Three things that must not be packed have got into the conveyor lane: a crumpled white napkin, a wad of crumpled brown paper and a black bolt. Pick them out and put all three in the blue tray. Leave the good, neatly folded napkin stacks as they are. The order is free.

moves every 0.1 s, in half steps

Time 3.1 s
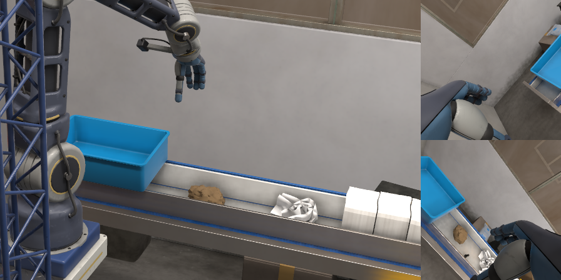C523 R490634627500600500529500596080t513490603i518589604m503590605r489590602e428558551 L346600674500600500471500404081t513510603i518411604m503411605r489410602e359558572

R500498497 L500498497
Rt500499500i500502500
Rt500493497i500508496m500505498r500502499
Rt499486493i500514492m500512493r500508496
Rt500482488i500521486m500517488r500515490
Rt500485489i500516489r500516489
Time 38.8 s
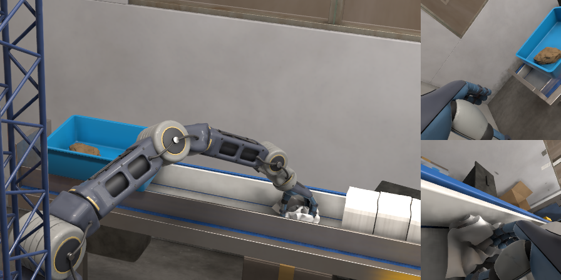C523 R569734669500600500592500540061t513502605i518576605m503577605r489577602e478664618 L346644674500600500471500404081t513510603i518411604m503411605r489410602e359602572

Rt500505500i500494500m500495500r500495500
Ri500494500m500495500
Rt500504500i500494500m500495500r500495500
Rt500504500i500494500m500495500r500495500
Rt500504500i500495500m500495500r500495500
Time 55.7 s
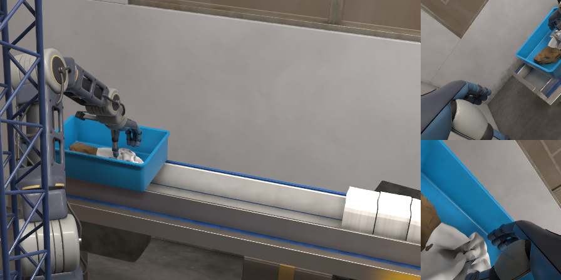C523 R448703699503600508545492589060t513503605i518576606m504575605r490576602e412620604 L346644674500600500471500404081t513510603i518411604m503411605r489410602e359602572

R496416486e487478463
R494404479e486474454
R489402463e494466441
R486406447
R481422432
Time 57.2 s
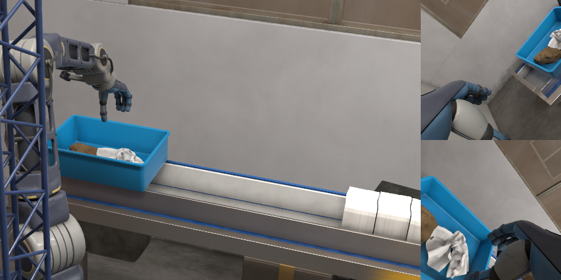C523 R442670680504600507545492589060t513503605i518576606m504575605r490576602e411607576 L346644674500600500471500404081t513510603i518411604m503411605r489410602e359602572

hold
hold
hold
hold
hold
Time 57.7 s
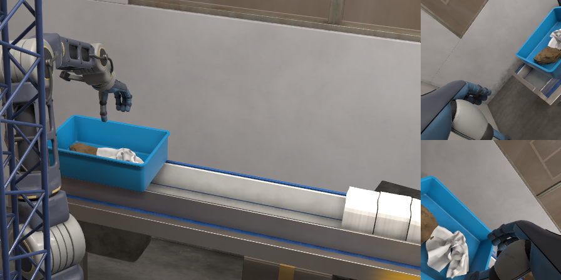C523 R442670680504600507545492589060t513503605i518576606m504575605r490576602e411607576 L346644674500600500471500404081t513510603i518411604m503411605r489410602e359602572

done
